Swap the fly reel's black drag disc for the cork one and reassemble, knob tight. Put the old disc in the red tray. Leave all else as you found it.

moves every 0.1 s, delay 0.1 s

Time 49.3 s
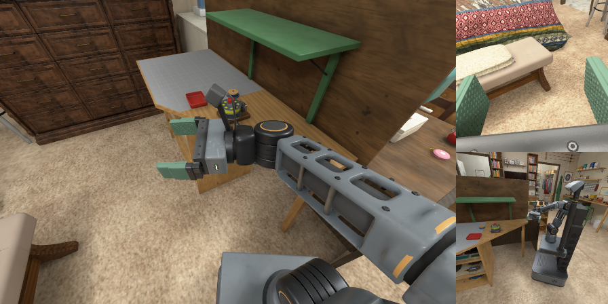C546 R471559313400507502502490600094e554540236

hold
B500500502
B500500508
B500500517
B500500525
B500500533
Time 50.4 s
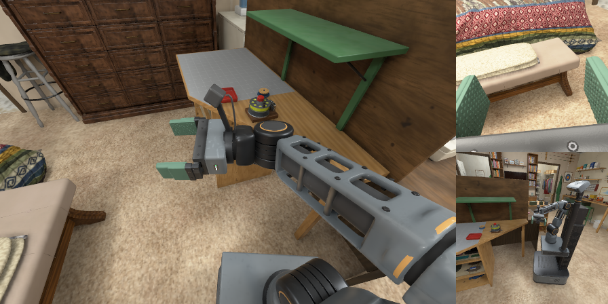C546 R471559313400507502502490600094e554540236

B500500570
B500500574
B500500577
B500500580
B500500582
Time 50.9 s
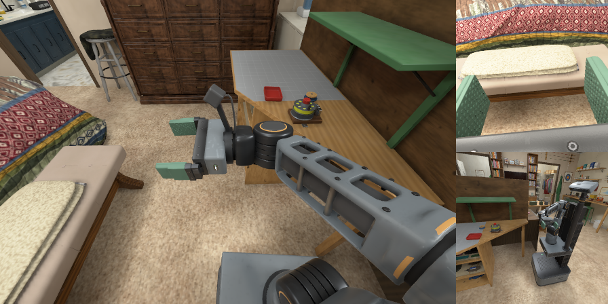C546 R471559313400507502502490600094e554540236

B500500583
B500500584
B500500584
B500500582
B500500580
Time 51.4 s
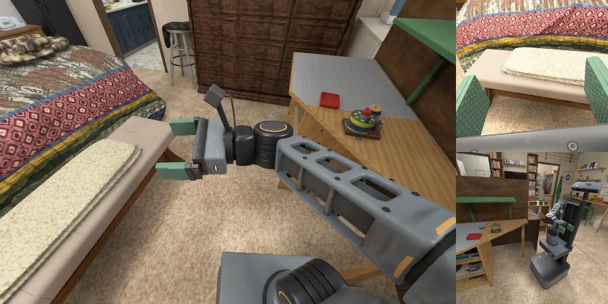C546 R471559313400507502502490600094e554540236

B500500578
B500500574
B500500570
B500500564
B500500559
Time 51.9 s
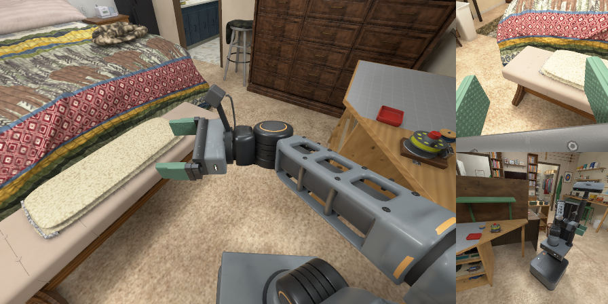C546 R471559313400507502502490600094e554540236

B500500553
B500500547
B500500539
B500500531
R501500501 B500500524
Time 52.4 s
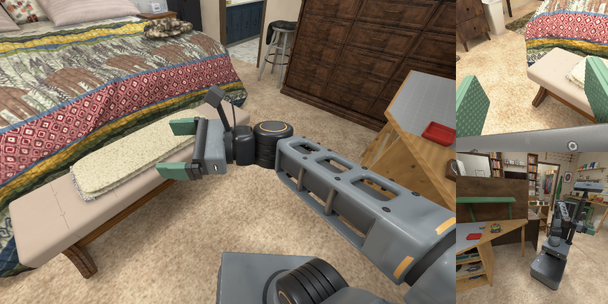C546 R471559313400507502502490600094e554540236

B500500516
B500500508
B501500500
B504500491
B508500482
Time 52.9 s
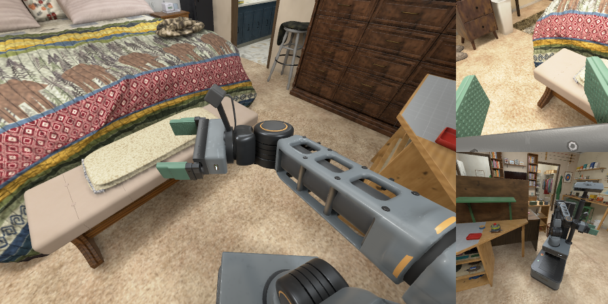C546 R471559313400507502502490600094e554540236

B511500472
R501500501 B515499464
B518499457
B522499450
B524499445
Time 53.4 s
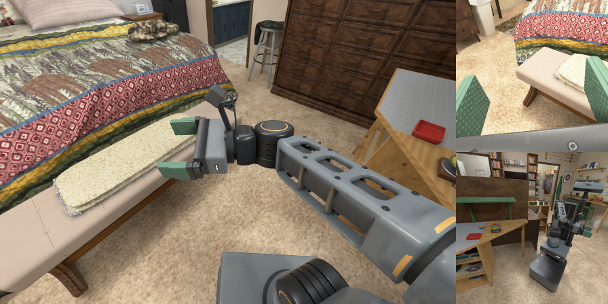C546 R471559313400507502502490600094e554540236

B527498438
B530498432
B532498429
B533498425
B534497420
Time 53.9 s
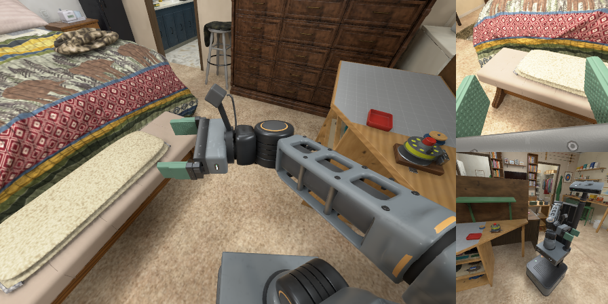C546 R471559313400507502502490600094e554540236

R501500501 B535497419
B536497420
B536497420
B536497419
B535497421
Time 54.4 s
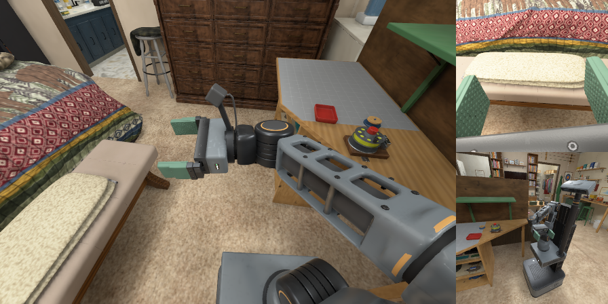C546 R471560313400507502502490600094e554540236

B534497424
B532497427
B530498433
B528498438
R500500500 B525498443
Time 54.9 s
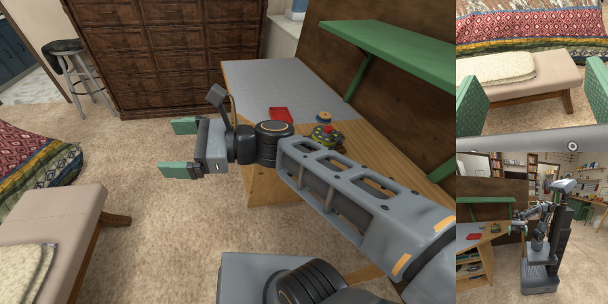C546 R471560313400507502502490600094e554540236

B523498448
B520499457
B516499465
B512499471
R499500499 B509499477
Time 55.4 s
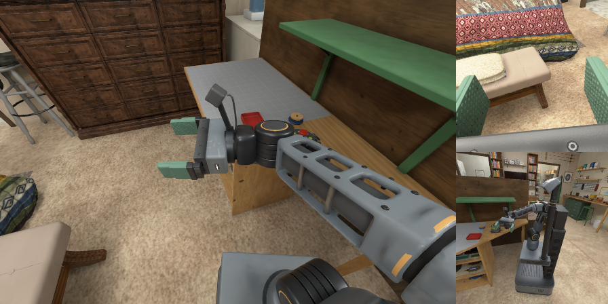C546 R471560313400507502502490600094e554540236

B505499486
hold
R500499499
hold
hold
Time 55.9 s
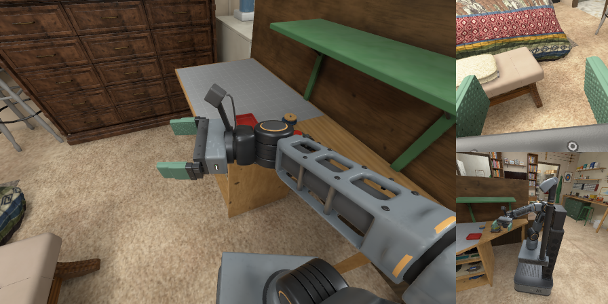C546 R471559313400507502502490600094e554540236

R506502508498503497466 B500500500
R513506518496506494500
R522509530494510491500
R528512539492513488500
R531514543490515487500
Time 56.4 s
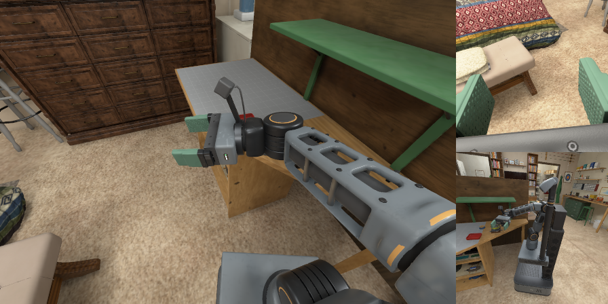C546 R478562322402518513512497599079e551540236

R533514544489516487500
R534514545489516487500
R535514544489517487500
R537514542490518488500
R540514539491518488500
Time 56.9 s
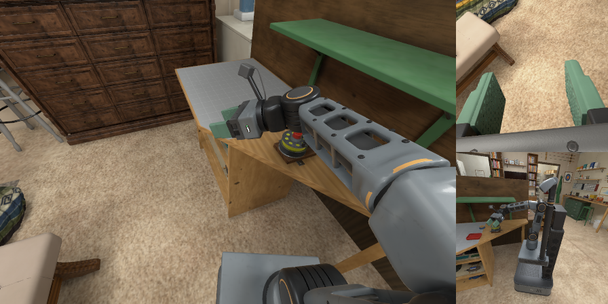C546 R498570348419546535545510589060e544537247

R544514534491519488500
R548514529492521489500
R551513524493522490500
R553513520494522490500
R554512519495522490500
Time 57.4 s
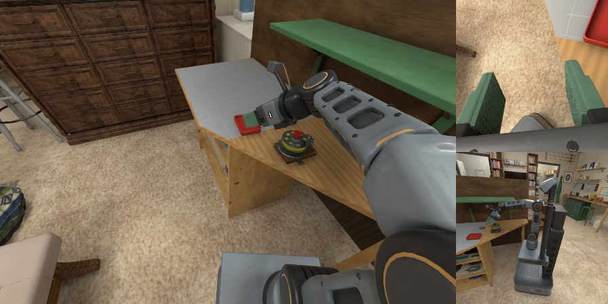C546 R525578363447566553576510564060e543536253

R554512518495521491500
R553512518496521492500
R550511516497520492500
R538509512498515494500
R526506509499510496500
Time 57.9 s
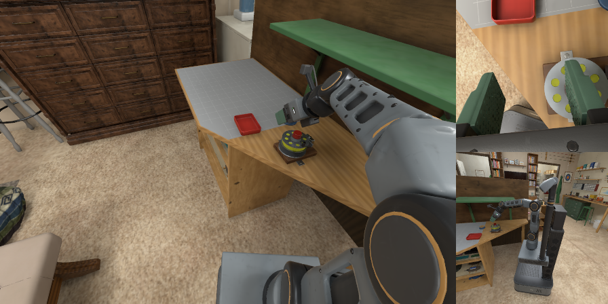C546 R551584372477576561594502533060e543536260

R514503505500505497500
hold
hold
hold
R500504499495500500486
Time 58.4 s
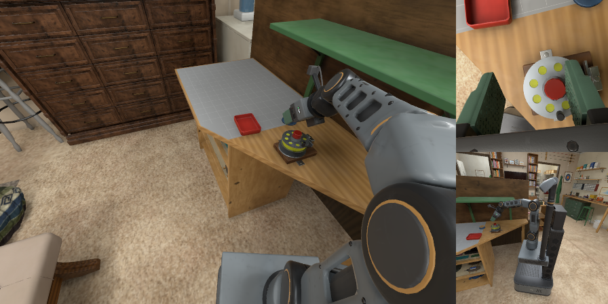C546 R554584373481576562596500529060e543536261

R500509498488500500500
R502515498480500500500
R505519497475502498500
R508520498472505495500
R511518498471507492500
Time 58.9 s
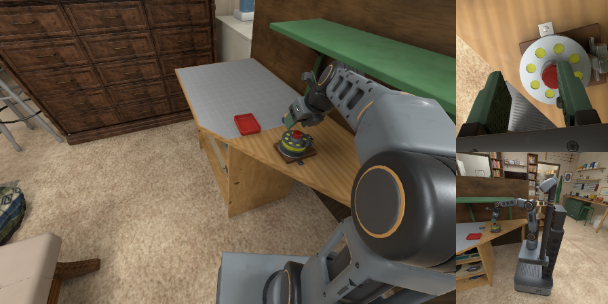C546 R556592372486594530597507524046e546537275

R512517498475508491500
R510517498481508491500
R506516499488505494500
R502514500495502497500
R501508500499500499500
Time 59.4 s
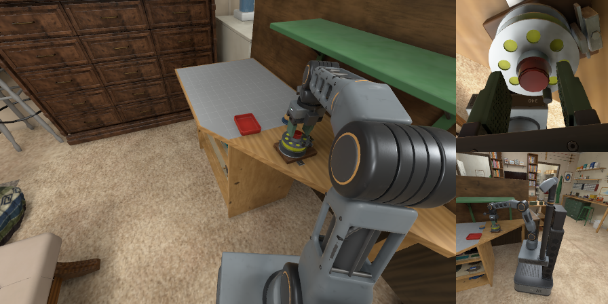C546 R560601371500600500599500512046e548541288

hold
hold
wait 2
R501499500500500500473
hold
hold
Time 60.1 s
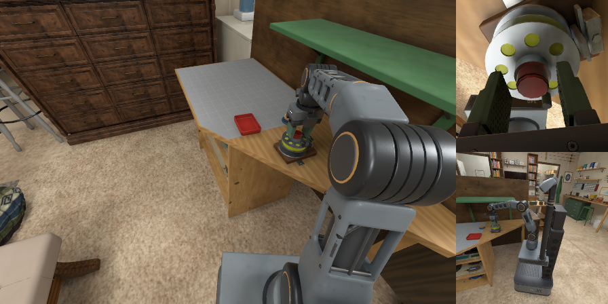C546 R561602371500600500599500513046e548541288

hold
hold
hold
hold
hold
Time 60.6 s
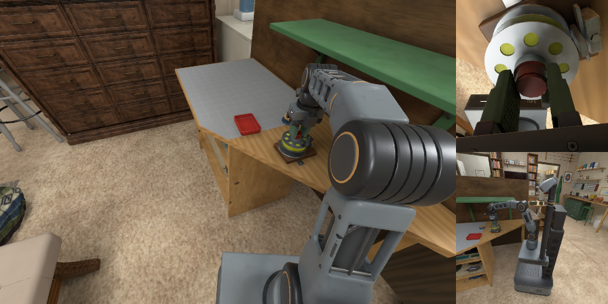C546 R561602371500600500599500513028e548541288

R500500500500497500500
R500500500500478500500
R500500500500456500500
R500500500500447500500
R500500500500445500500
R500500500500445500500
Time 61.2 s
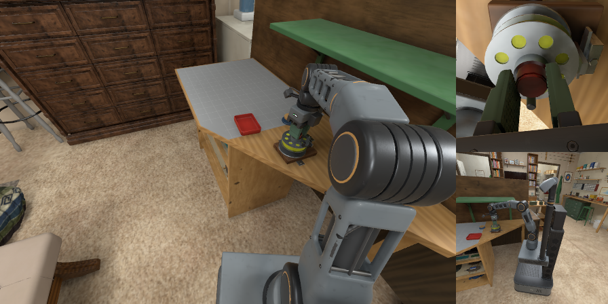C546 R561602371500600500573500569028e548541288

R500500500500445500500
R499500500500446500500
R499500500500446500500
R499500500500445500500
R499500500500445500500
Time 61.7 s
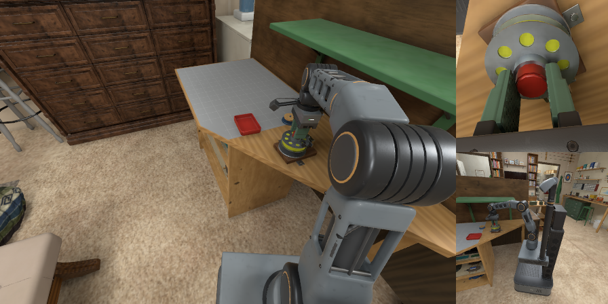C546 R561601371500600500479500598028e548541288

R500500500500446500500
R500500500500446500500
R500500500500445500500
R500500499500445500500
R500500499500446500500
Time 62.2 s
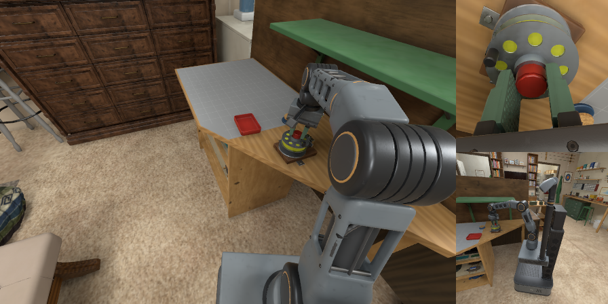C546 R561601371500600500406499533028e548541288

R500500499500445499500
R500500499500445499500
R500500499500445499500
R500500499500446499500
R500500500500446499500
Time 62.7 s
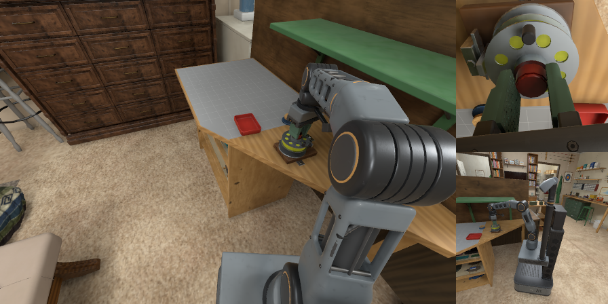C546 R561601371500600500422500437028e548541288

R500500500500445499500
R500500500500445500500
R500500500500446500500
R500500500500446500500
R500500500500446500500
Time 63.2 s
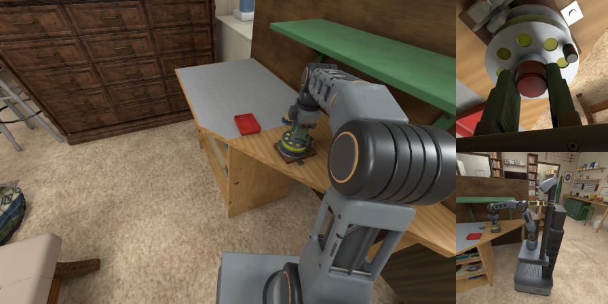C546 R561601371500600500513500401028e548541289

R500500500500445500500
R500500500500445500500
R500500500500449500500
R500500500500468500500
hold
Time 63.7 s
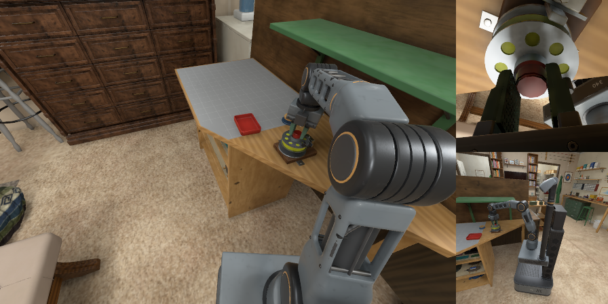C546 R561601371500600500586500449028e548541288

hold
hold
R500500500500500500511
hold
hold
hold
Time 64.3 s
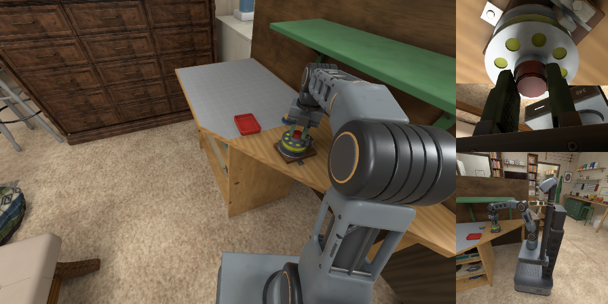C546 R561601371500600500591500458034e548541288

hold
hold
R500500500500512500500
R500500500500534500500
R500500500500549500500
R500500500500554500500
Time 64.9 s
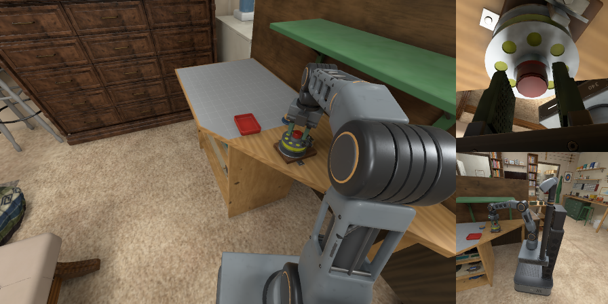C546 R561601371500600500578500438039e548541288

R500500500500555500500
R500500500500554500500
R500500500500554500500
R500500500500554500500
R500500500500554500500
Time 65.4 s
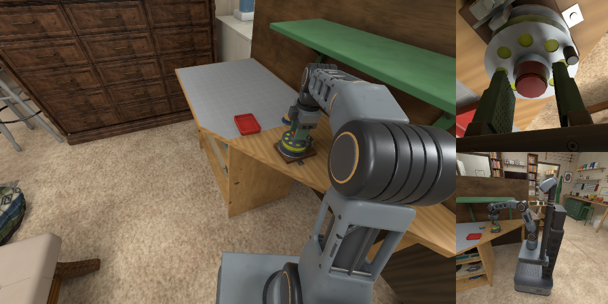C546 R561601371500600500479500402039e548541288

R500500500500555500500
R500500500500555500500
R500500501500554500500
R500500501500554500500
R500500500500554500500
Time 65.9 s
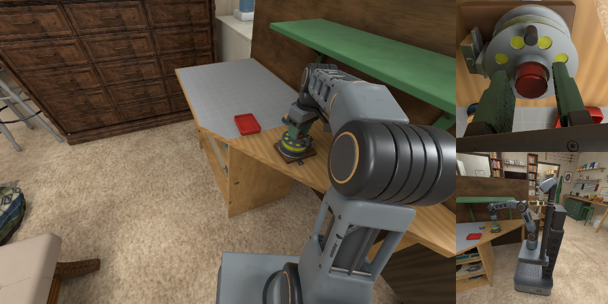C546 R561601371500600500406500467039e548541289

R500500499500555500500
R500500500500555500500
R501500500500554500500
R500500500500554500500
R500499500500554500500
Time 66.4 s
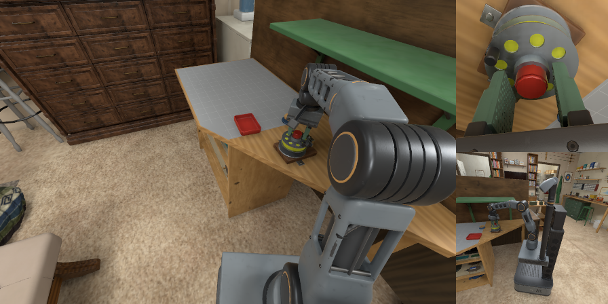C546 R561601371500600500423500563039e548541289

R500499500500555500500
R500500500500555500500
R500501500500554500500
R500500500500554500500
R500500500500554500500
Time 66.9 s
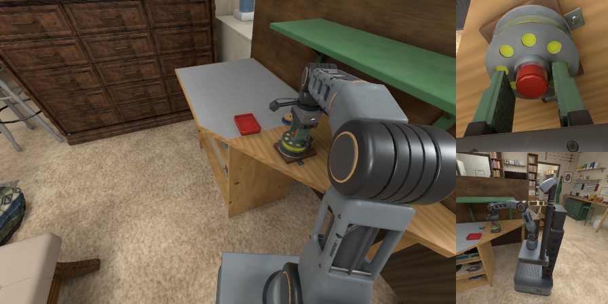C546 R561601371500600500514500599039e548541289

R500500500501555500500
R500500500500555500500
R500500500500554500500
R500500500500554500500
R500500500500542500500
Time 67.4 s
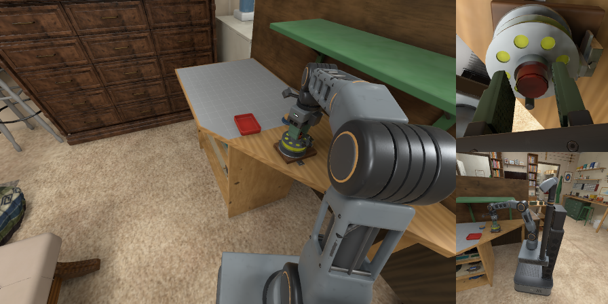C546 R561602371500600500592500540039e548541289

R500500500500520500500
R500500500500505499500
hold
R500500500500500500480
hold
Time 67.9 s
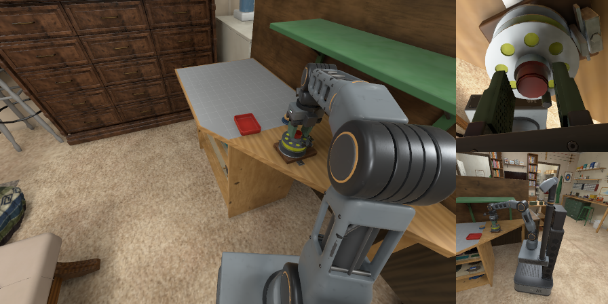C546 R561601371500600500599500512039e548541289

hold
hold
hold
hold
R500499500500488500500
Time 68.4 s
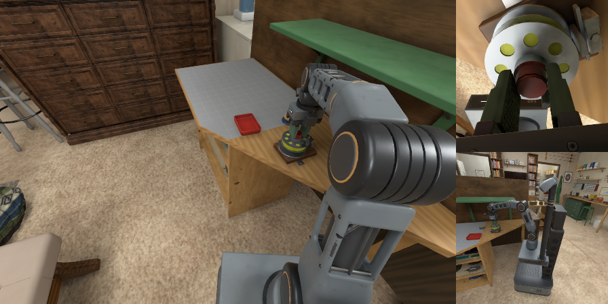C546 R561601371500600500599500512028e548541289

R500499500500466500500
R500499500500450500500
R500499500500446500500
R500499500500446500500
R500499500500446500500
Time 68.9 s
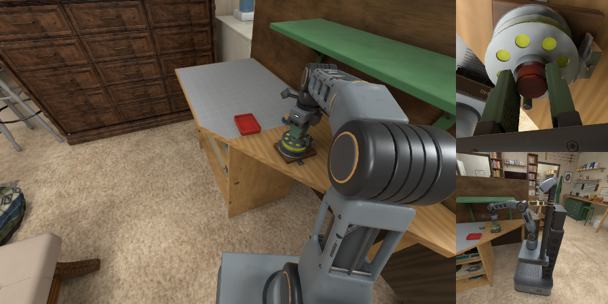C546 R561601371500600500565500576028e548541288

R500499500500445500500
R500499500499446500500
R500499500499445500500
R500499500499445500500
R500498500500446500500
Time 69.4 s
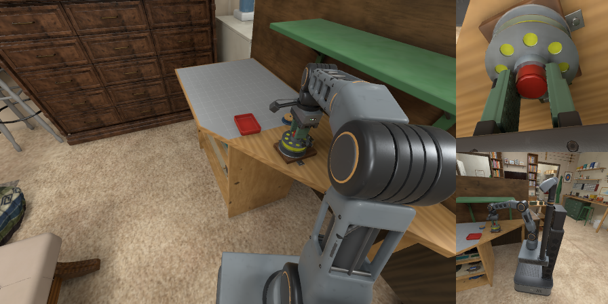C546 R561601371500600500469500595028e548541288

R500498500500446500500
R500498500500446500500
R500498500500445500500
R500498500500445500500
R500498500500445500500
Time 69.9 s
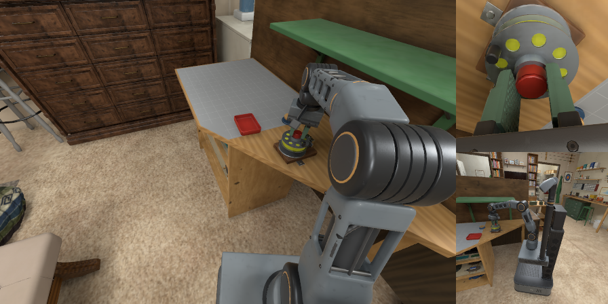C546 R561601371500600500403500523028e548541288

R500498500500446500500
R500498500500446500500
R500498500500446500500
R500497500500445500500
R500497500500445500500
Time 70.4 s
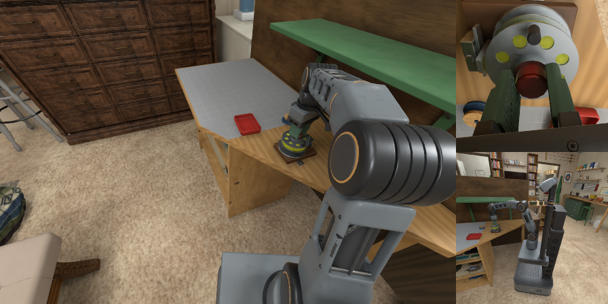C546 R561601371500600500429500430028e548541288

R500497500500445500500
R500497500500445500500
R500497500500446500500
R500497500500446500500
R500497500500445500500
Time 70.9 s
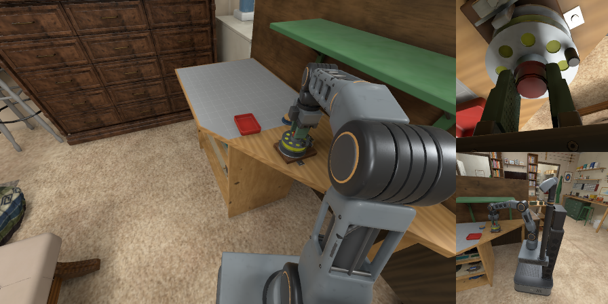C546 R561601371500600500523500403028e548541288

R500497500500446500500
R500497500500446500500
R500497500500458500500
R500497500500479499500
hold
